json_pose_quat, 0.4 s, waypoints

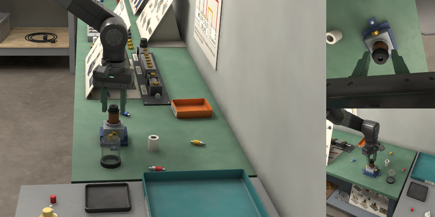R 528 -105 103, 0 0 -100, -94 35 0, 43. Base. Camera 395 -1542 752, 17 90 -41, 98 -17 4
{"arm": {"position": [0.528, -0.105, 0.103], "rotation": [0.001, -0.570, 0.821, 0.001], "gripper": 0.043}, "base": [0.000, 0.000, 0.000]}

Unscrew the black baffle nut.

{"arm": {"position": [0.528, -0.106, 0.102], "rotation": [0.000, -0.156, 0.988, 0.001]}}
